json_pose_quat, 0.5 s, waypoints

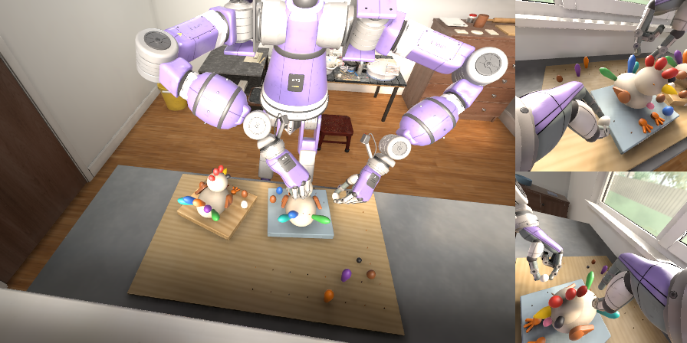R 433 36 166, -7 19 -98, 69 71 9, 10, tips 15 29 125, 15 64 125, 7 44 74, -10 41 66. L 350 169 67, -14 -58 -80, -99 8 12, 8, tips 15 -30 124, 15 -62 125, 6 -45 63, -11 -44 55. Base. Camera 911 -11 728, -69 -10 -72, -14 99 0
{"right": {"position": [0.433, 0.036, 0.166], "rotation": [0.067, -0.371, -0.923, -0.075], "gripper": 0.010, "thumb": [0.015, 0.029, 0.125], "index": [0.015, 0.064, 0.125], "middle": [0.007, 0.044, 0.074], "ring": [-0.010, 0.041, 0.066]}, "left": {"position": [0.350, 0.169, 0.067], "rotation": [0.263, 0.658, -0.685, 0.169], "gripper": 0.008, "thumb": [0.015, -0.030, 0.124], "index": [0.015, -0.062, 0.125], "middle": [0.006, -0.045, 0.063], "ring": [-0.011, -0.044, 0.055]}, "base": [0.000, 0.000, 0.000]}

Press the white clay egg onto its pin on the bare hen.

{"left": {"position": [0.356, 0.148, 0.066], "rotation": [0.363, 0.562, -0.688, 0.280], "gripper": 0.000, "thumb": [0.017, -0.047, 0.118], "index": [0.018, -0.046, 0.120]}}
